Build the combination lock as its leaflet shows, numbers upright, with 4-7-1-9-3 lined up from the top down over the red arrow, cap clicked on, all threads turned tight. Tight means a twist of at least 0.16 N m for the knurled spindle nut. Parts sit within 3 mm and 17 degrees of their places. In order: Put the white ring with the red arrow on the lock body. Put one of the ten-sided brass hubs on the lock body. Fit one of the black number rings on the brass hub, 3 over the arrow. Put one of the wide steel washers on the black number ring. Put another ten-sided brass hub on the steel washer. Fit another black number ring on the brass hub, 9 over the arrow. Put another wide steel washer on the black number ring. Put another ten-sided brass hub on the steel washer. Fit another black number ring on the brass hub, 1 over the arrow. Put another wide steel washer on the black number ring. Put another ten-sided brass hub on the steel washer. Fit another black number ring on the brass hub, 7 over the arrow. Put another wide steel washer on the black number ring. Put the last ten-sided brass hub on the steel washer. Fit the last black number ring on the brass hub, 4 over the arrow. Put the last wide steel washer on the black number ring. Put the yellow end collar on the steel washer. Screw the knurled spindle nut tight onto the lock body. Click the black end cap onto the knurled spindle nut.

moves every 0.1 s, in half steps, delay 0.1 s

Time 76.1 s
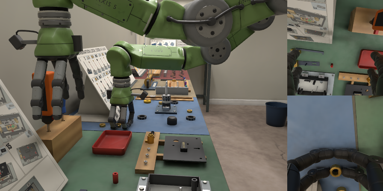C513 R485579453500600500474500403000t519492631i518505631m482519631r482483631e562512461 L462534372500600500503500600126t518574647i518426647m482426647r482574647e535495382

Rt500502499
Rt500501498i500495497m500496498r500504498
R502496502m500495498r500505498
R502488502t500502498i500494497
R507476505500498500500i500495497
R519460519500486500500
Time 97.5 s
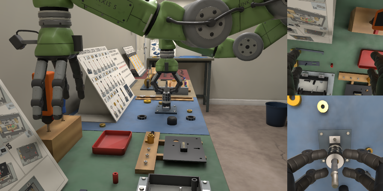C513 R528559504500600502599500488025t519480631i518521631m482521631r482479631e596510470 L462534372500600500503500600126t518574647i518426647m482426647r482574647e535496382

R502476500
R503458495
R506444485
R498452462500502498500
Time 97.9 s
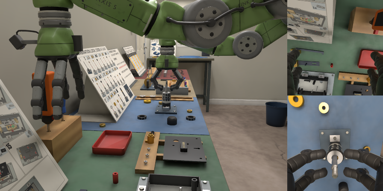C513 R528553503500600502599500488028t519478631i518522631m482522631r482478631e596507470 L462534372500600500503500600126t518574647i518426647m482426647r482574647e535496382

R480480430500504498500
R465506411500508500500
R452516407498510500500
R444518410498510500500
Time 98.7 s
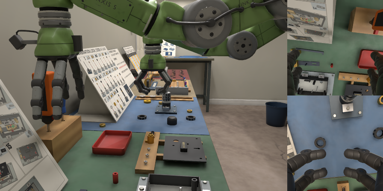C513 R509555469501600502597499478028t519478631i518523631m482522631r482478631e582510465 L462534372500600500503500600126t518574647i518426647m482426647r482574647e535496382

R425524429498510502500
R422526434498510502500
R417528441497510505500
R413532452497510505500
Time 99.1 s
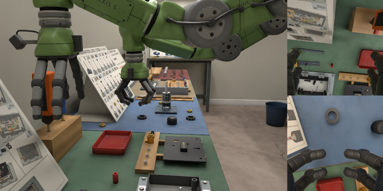C513 R493561454502600502596499471028t519478631i518523631m482522631r482478631e565509460 L462534372500600500503500600126t518574647i518426647m482426647r482574647e535496382

R409534466499510504500
R410532485499510504500
R419530503499510504500
R436524517499510504500
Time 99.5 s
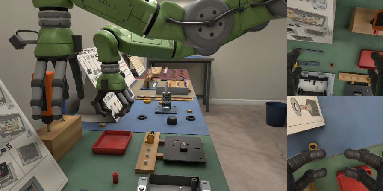C513 R473568447502600501593499464029t519478631i518523631m482522631r482478631e547501457 L462534372500600500503500600126t518574647i518426647m482426647r482574647e535496382

R459514521497508505500
R479506518497506505500
hold
hold
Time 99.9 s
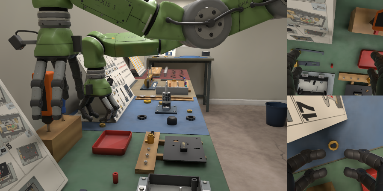C513 R465571450501600500591499459029t519478631i518523631m482522631r482478631e541496458 L462534372500600500503500600126t518574647i518426647m482426647r482574647e535496382

hold
R502498502
hold
hold
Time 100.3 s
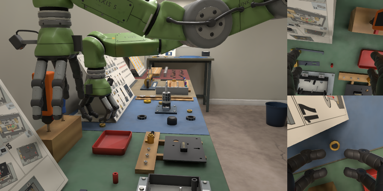C513 R465571451500600500591500459029t519478631i518523631m482522631r482478631e541496458 L462534372500600500503500600126t518574647i518426647m482426647r482574647e535496382

R503498504
R503498504
hold
hold
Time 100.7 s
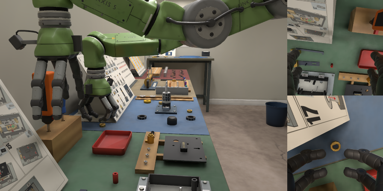C513 R465571451500600500591500459029t519478631i518523631m482522631r482478631e541496458 L462534372500600500503500600126t518574647i518426647m482426647r482574647e535496382

R507512503
R507526505502498500500
R507530503
R504524499
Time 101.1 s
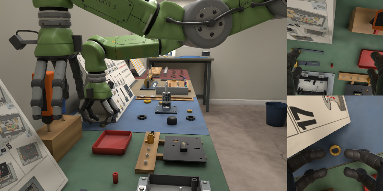C513 R465576452500600501592500460029t519478631i518523631m482522631r482478631e540496458 L462534372500600500503500600126t518574647i518426647m482426647r482574647e535496382

R504518499
R502510502t500504500i500497500m500497500r500503500
Rt500506500i500495500m500494500r500506500
Ri500495500
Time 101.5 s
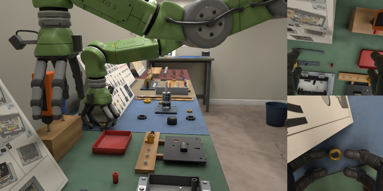C513 R465579452500600501592500460023t519481631i518521631m482520631r482480631e540496458 L462534372500600500503500600126t518574647i518426647m482426647r482574647e535496382

R504498499i500495500m500494500r500505500
Rt499502500i500495500m500494500r500505500
Rt499497500i500500499m500494500r500505500
Rt500497499m500494499r500505499
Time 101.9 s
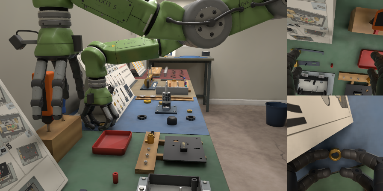C513 R465579451500600501591500460018t518483632i518517631m482513631r482486631e540496458 L462534372500600500503500600126t518574647i518426647m482426647r482574647e535496382

Rm500494499r500506499
Rm500495500r500505500
Rm500495500r500505500
Rm500496500r500505500
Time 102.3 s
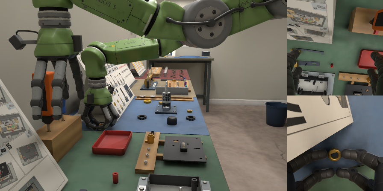C513 R465579451500600500591500460022t519480630i518518630m482507631r482492631e540496458 L462534372500600500503500600126t518574647i518426647m482426647r482574647e535496382

Rt500503500i500498500m500498499r500502499
Rt500506498i500495498m500496497r500504497
Rt500507500i500496500m500498499r500503499
Rt500502500i500499500r500501499
Rt500503499i500496498m500496498r500504498
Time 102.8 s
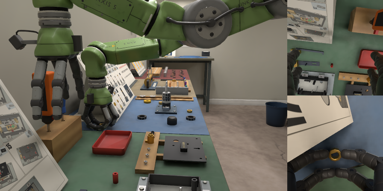C513 R465579451500600500591500460017t519484631i518517631m482506631r482493631e540496458 L462534372500600500503500600126t518574647i518426647m482426647r482574647e535496382

hold
R506492499t500504498i500494497m500494497r500505497
R511484494i500495498r500505498
R531480481500510502500
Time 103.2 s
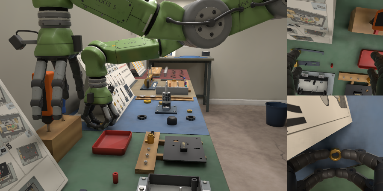C513 R466578451500600500591500460017t519484631i518517630m482505630r482493630e541498458 L462534372500600500503500600126t518574647i518426647m482426647r482574647e535496382

R554478471500522500500
R578472481500532500500
R587460502500538500500
R587456524500544498500
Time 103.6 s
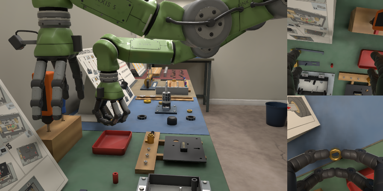C513 R481571448499600500581501441017t519484631i518517630m482505630r482493631e558510458 L462534372500600500503500600126t518574647i518426647m482426647r482574647e535495382

R580454543500548498500
R572454557500550498500
R565454564499550496500
R562456569499550496500
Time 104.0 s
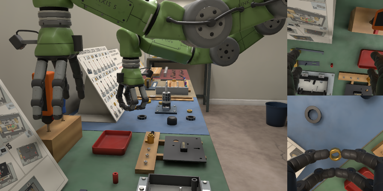C513 R496561459499600500554501416017t519484631i518517630m482505630r482493631e572514463 L462534372500600500503500600126t518574647i518426647m482426647r482574647e535495382

R559458573500550498500
R557460576502548498500
R556460578501548496500
R552462581501550496500
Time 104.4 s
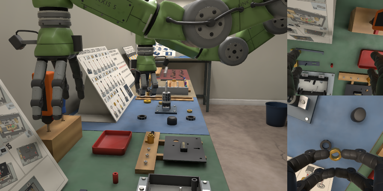C513 R508552475499600500521500402017t519484631i518517630m482505630r482493631e582513467 L462534372500600500503500600126t518574647i518426647m482426647r482574647e535495382

R551464585502550498500
R549468587500550498500
R547470587500550498500
R544476580502546498500
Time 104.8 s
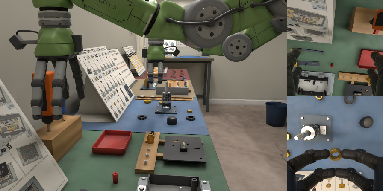C513 R518545493499600499484499401017t519484631i518517630m482505630r482493631e587510471 L462534372500600500503500600126t518574647i518426647m482426647r482574647e535496382

R538482571502542498500
R527488552502534498500
R517494532502524498500
R511498514502512500500
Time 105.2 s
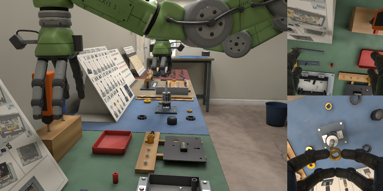C513 R523542505500600500460500408017t519484631i518517630m482505630r482493631e588508474 L462534373500600500503500600126t518574647i518426647m482426647r482574647e535496382

R505498505500504500500
hold
hold
R502500500502500500500
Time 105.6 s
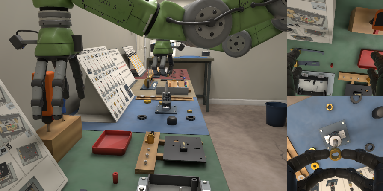C513 R524542506500600500458500409017t519484631i518517630m482505630r482493631e588508474 L462534372500600500503500600126t518574647i518426647m482426647r482574647e535496382

hold
R504504499
R506512499500502502500
R506520501501502504500e510516496
